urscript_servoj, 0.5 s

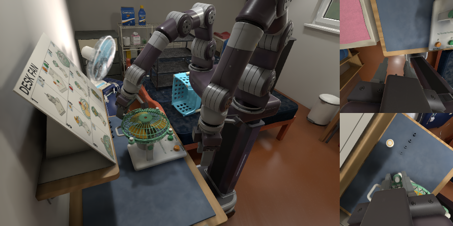R joints -24 18 68 47 -31 44 90, 517 -71 236, 27 -27 -93, -70 -72 1, 30. L joints 25 1 37 114 0 28 -43, 320 311 283, -1 0 -100, -31 -95 1, 45. Torso joints 806. Base. Camera 605 650 754, -34 -74 -58, -93 37 6
servoj([-0.4189, 0.3083, 1.1831, 0.8122, -0.5335, 0.7665, 1.5634]) # right
rq_move(175) # right
servoj([0.4392, 0.0217, 0.6499, 1.9835, -0.0014, 0.4931, -0.7528]) # left
rq_move(134) # left
set_torso([0.806])
set_base([0.000, 0.000, 0.0000])

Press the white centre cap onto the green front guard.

servoj([-0.4174, 0.2489, 1.1770, 0.8450, -0.5278, 0.7879, 1.5394]) # right
servoj([0.4396, 0.0208, 0.6505, 1.9847, -0.0012, 0.4920, -0.7532]) # left
set_base([0.000, 0.000, -0.0005])
